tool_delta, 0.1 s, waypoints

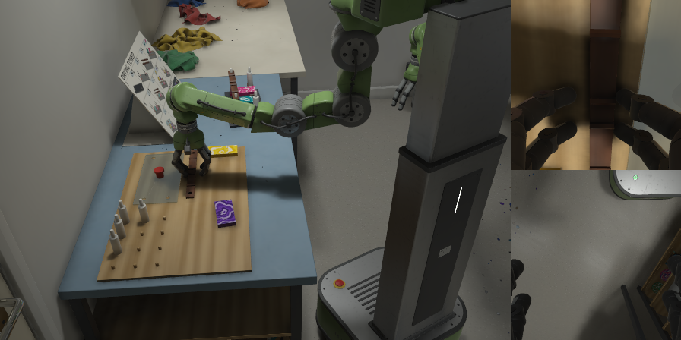R 557 864 1614, 0 100 0, -88 0 -47, 126, tips 18 -74 147, 18 74 147, -18 74 147, -18 -74 147. L -234 862 1211, 0 100 0, -100 0 -5, 35, tips 18 26 146, 18 -26 146, -18 -26 146, -18 26 146. Base. Camera 887, -3 58 81, 100 5 0

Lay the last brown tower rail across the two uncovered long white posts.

R500500500500500500500 L500504500500500500501t500500500i500501500m500501500r500500500 B500500500
